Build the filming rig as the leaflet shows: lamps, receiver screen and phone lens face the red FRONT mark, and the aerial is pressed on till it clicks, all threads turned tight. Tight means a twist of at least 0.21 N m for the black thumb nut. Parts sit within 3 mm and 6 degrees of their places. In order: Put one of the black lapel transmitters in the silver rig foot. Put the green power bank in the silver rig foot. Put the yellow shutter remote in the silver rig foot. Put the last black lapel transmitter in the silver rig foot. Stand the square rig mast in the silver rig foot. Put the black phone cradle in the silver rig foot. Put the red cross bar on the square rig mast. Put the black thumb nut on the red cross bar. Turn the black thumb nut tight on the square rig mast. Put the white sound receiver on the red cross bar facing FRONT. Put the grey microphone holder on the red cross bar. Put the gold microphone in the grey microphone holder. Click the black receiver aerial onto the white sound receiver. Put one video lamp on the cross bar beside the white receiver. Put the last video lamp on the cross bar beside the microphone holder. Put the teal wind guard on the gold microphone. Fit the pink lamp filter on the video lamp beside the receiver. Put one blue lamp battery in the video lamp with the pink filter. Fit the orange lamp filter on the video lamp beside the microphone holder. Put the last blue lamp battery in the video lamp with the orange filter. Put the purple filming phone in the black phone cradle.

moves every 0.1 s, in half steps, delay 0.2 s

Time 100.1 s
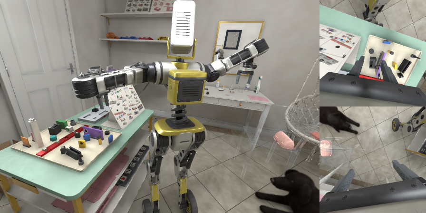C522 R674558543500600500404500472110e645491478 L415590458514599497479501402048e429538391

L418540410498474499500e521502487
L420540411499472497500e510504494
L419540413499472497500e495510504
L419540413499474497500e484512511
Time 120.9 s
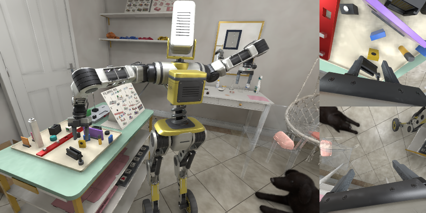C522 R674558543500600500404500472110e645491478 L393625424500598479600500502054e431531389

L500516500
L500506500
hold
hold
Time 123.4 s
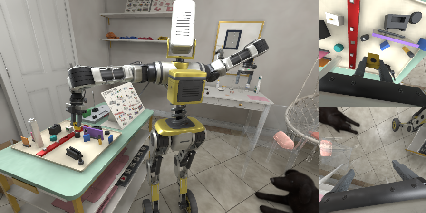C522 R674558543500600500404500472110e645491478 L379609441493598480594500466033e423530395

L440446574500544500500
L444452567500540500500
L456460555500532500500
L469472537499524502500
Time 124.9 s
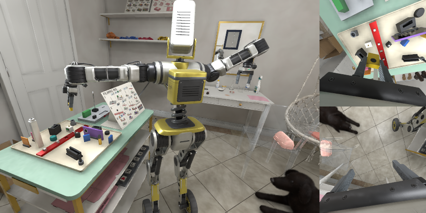C522 R674558543500600500404500473110e645491478 L359591465484598486565500424033e409530414

L502500504 B500500448
R501500498 B500500439
R501500498 B500500434
R501500498 L500500500 B500500433
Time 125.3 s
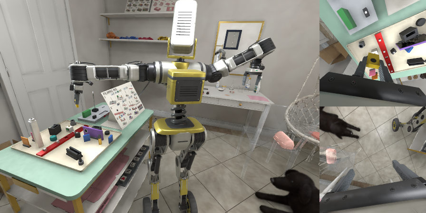C522 R684558526500600500401500483110e647491465 L362591484483598488557500418033e406530428

B500500437
B500500444
B500500455
L498500499 B500500469
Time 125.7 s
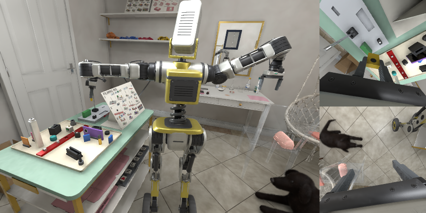C522 R696558494500600500400500504110e647491442 L372591518481598491539500408033e403530454

R499500502 B500500485
R500500504 L498500496
hold
hold
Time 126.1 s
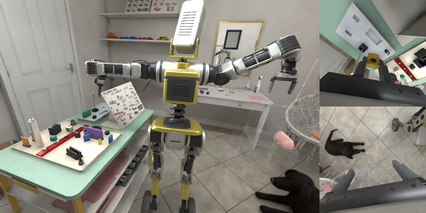C522 R699558477500600500401500514110e646491430 L380591534480598493529500404033e404530467

hold
L498490503500502500500
L497486510500506500500
L494500526500512500500
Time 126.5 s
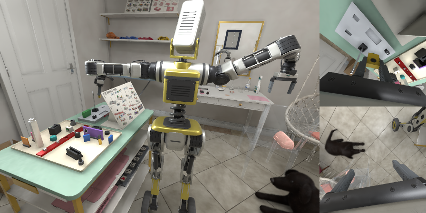C522 R699558478500600500401500514110e646491430 L379591533480598494529500404033e404530466

L488522544500522500500
L481542563500532500500
L479554580500540500500
L477562591500546500500
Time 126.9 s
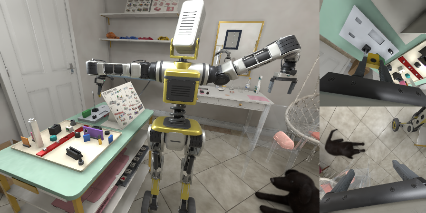C522 R699558478500600500401500514110e646491430 L378592539480598495520499402033e404530471

L476566593502546501500
L479576576502538501500
L484582555502530501500
L491570532502518501500
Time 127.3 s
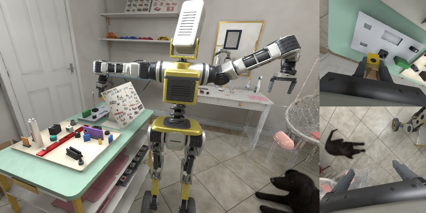C522 R699558478500600500401500514110e646491430 L373605558480598502487499401033e406532491

L497554512
L498534503502502501500
L499518502
L500508500
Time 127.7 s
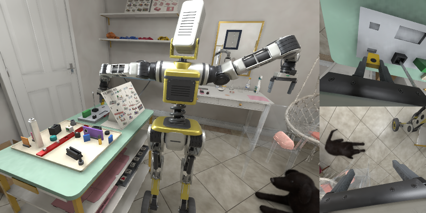C522 R699558478500600500401500514110e646491430 L370620566480598505473499404033e411539503

L501506498
hold
L500504500
hold
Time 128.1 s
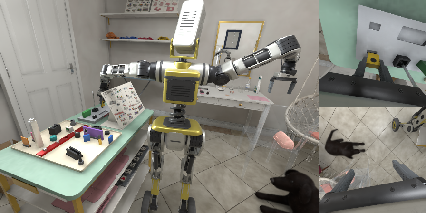C522 R699558478500600500401500514110e646491430 L370623566480598506472500404033e412540504

hold
hold
L501490503
L501484505
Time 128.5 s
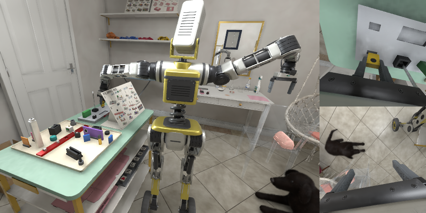C522 R699558478500600500401500514110e646491430 L370624566480598506472500404033e412540504

L501492505
L501502505
L501508503
L501508503
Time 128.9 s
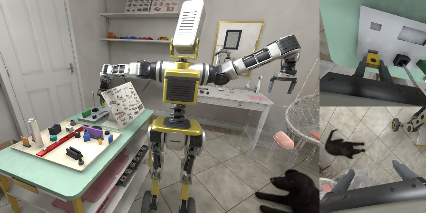C522 R699558478500600500401500514110e646491430 L371622567480598506472500404033e412539505

L500508500
L500506500
hold
L500502500
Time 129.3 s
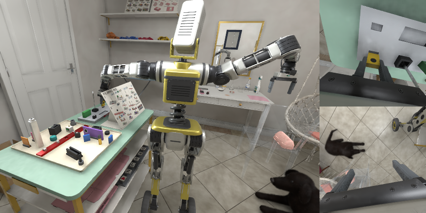C522 R699558478500600500401500514110e646491430 L371624567480598506472500404033e412540506

hold
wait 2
L500502500
L498504499
L498508499
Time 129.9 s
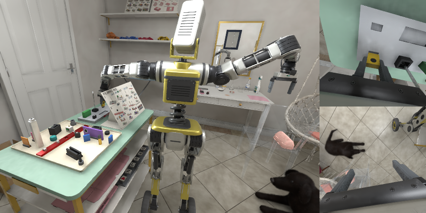C522 R699558478500600500401500514110e646491430 L371624567480598506472500404033e413541506

L500510500
L502510501
L502510501
L500512500
